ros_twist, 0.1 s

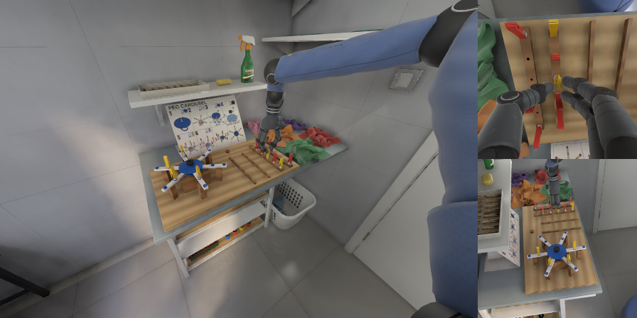R 808 -286 90, -6 4 -100, -25 97 5, 13, tips 0 -19 176, 15 17 178, -15 17 178. Base. Head -10 35. Camera 143 -20 517, 80 -14 -58, -17 -99 0

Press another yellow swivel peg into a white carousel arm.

twist: {linear: {x: 0.000, y: 0.000, z: 0.000}, angular: {x: 0.00, y: 0.00, z: 0.00}}
gripper: {position: 0.007}
thumb: {thumb_x: 0.000, thumb_y: 0.025, thumb_z: 0.000}
index: {index_x: 0.000, index_y: -0.022, index_z: -0.001}
middle: {middle_x: 0.000, middle_y: -0.022, middle_z: -0.001}
cmd_vel: {linear: {x: 0.000, y: 0.000}, angular: {z: 0.00}}
head: {pan: 0.00, tilt: 0.00}
